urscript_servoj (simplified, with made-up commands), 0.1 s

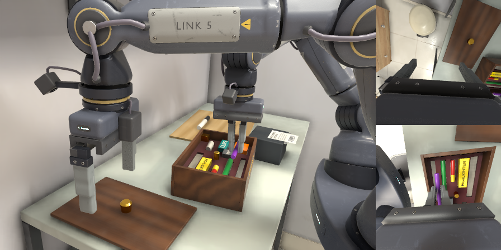R joints -18 44 35 87 -34 76 -23, 400 65 125, -6 2 -100, 100 -6 -6, 11. L joints 4 36 -12 54 -13 86 -13, 562 379 177, 0 0 -100, 0 -100 0, 110. Torso joints 369. Base. Camera 361 717 416, 23 -91 -35, -96 -26 5
right: servoj([-0.3217, 0.7656, 0.6116, 1.5189, -0.5960, 1.3274, -0.3980])
right: rq_move(229)
left: servoj([0.0681, 0.6217, -0.2074, 0.9503, -0.2204, 1.4976, -0.2263])
left: rq_move(0)
set_torso([0.369])
set_base([0.000, 0.000, 0.0000])

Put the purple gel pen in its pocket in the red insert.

right: servoj([-0.3510, 0.8332, 0.6194, 1.5272, -0.6274, 1.2763, -0.3393])
right: rq_move(235)
left: servoj([0.0679, 0.6219, -0.2072, 0.9475, -0.2201, 1.5005, -0.2266])
set_base([0.000, 0.000, 0.0003])
